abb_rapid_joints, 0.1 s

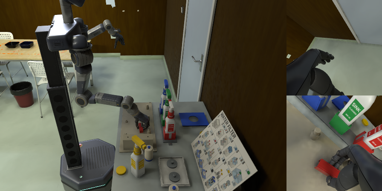R joints 65 -6 -34 94 10 -62 -27, 397 -325 20, -12 1 -99, 98 -13 -12, 24, tips 15 25 124, 24 64 126, 6 63 125, -10 41 65, -21 39 59. L joints 93 65 -69 106 46 -86 37, 412 500 313, 0 0 -100, -79 -62 0, 96, tips 15 12 123, 21 -106 124, 4 -106 125, -13 -107 122, -28 -104 102. Torso joints 667. Base. Camera 104 -1419 986, 23 82 -53, 96 -27 0
T_ROB_R: MoveAbsJ [64.6,-5.7,-33.5,94.2,10.0,-62.0,-26.9], vmax, fine, tool0;
T_ROB_R: g_MoveTo 23.7;
T_ROB_R: Set_thumb [14.9,24.7,124.1];
T_ROB_R: Set_index [23.9,64.3,125.5];
T_ROB_R: Set_middle [6.0,62.6,125.2];
T_ROB_R: Set_ring [-9.7,40.8,65.4];
T_ROB_R: Set_little [-21.4,39.4,59.5];
T_ROB_L: MoveAbsJ [93.5,65.3,-69.5,106.5,46.1,-86.2,37.5], vmax, fine, tool0;
T_ROB_L: g_MoveTo 96.0;
T_ROB_L: Set_thumb [15.1,12.0,123.1];
T_ROB_L: Set_index [21.1,-105.7,124.2];
T_ROB_L: Set_middle [4.0,-106.2,125.3];
T_ROB_L: Set_ring [-12.5,-106.9,121.5];
T_ROB_L: Set_little [-28.1,-104.4,102.2];
Set_torso [667.0];
Set_base [0.0,0.0,0.0];

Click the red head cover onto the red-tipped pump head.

T_ROB_R: g_MoveTo 4.6;
T_ROB_R: Set_thumb [17.5,49.1,116.6];
T_ROB_R: Set_index [21.9,51.4,121.4];
T_ROB_R: Set_middle [6.0,55.3,121.2];
T_ROB_R: Set_ring [-9.7,40.8,62.9];
T_ROB_R: Set_little [-21.4,39.4,57.5];
Set_base [0.0,-0.1,0.0];
